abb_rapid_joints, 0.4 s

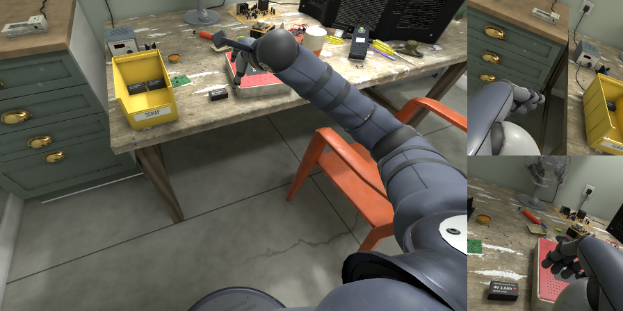R joints 53 44 -39 111 -155 79 -113, 643 -236 156, 42 18 -89, 87 -36 34, 69, tips 15 5 124, 21 89 126, 4 89 125, -12 90 122, -28 92 108. L joints 31 40 10 119 61 -88 69, 543 283 227, 31 -77 -57, -91 -42 8, 96, tips 15 12 123, 21 -106 124, 4 -106 125, -13 -107 122, -28 -104 102. Torso joints 530. Camera 121 -27 486, 58 -23 -78, -36 -93 0
T_ROB_R: MoveAbsJ [52.8,43.8,-38.8,110.8,-154.8,79.5,-112.7], vmax, fine, tool0;
T_ROB_R: g_MoveTo 69.3;
T_ROB_R: Set_thumb [15.0,4.8,124.5];
T_ROB_R: Set_index [20.8,88.9,125.8];
T_ROB_R: Set_middle [4.1,89.3,125.4];
T_ROB_R: Set_ring [-12.4,89.7,121.7];
T_ROB_R: Set_little [-27.5,91.7,108.3];
T_ROB_L: MoveAbsJ [31.0,40.3,10.3,118.6,61.3,-87.5,69.2], vmax, fine, tool0;
T_ROB_L: g_MoveTo 96.0;
T_ROB_L: Set_thumb [15.0,12.0,123.1];
T_ROB_L: Set_index [21.1,-105.6,124.2];
T_ROB_L: Set_middle [4.0,-106.2,125.3];
T_ROB_L: Set_ring [-12.6,-106.9,121.5];
T_ROB_L: Set_little [-28.1,-104.4,102.2];
Set_torso [530.3];

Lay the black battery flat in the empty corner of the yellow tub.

T_ROB_R: MoveAbsJ [60.4,36.8,-48.9,97.1,-156.5,76.9,-127.2], vmax, fine, tool0;
T_ROB_R: g_MoveTo 69.8;
T_ROB_R: Set_thumb [15.2,3.5,124.5];
T_ROB_R: Set_index [20.8,89.2,125.8];
T_ROB_R: Set_middle [4.1,88.4,125.3];
T_ROB_R: Set_ring [-12.5,90.2,121.7];
T_ROB_R: Set_little [-27.5,91.7,108.4];
T_ROB_L: MoveAbsJ [30.9,40.3,10.4,118.5,61.3,-87.5,69.1], vmax, fine, tool0;
